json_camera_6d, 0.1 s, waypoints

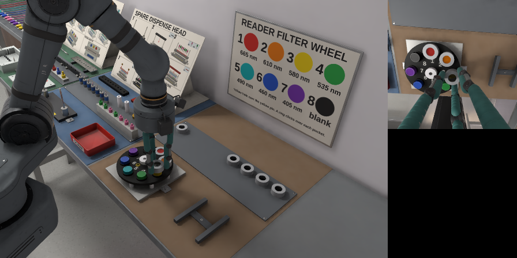R -101 95 945, -3 81 58, 100 3 0, 36. Base. Camera 705, 3 -81 -59
{"arm": {"position": [-0.101, 0.095, 0.945], "rotation": [0.016, -0.583, 0.812, 1.000, 0.031, 0.003], "gripper": 0.036}, "base": [0.000, 0.000, 0.000]}

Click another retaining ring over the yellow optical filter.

{"arm": {"position": [-0.101, 0.105, 0.952], "rotation": [0.016, -0.583, 0.812, 1.000, 0.031, 0.003], "gripper": 0.026}, "base": [0.000, 0.000, 0.000]}
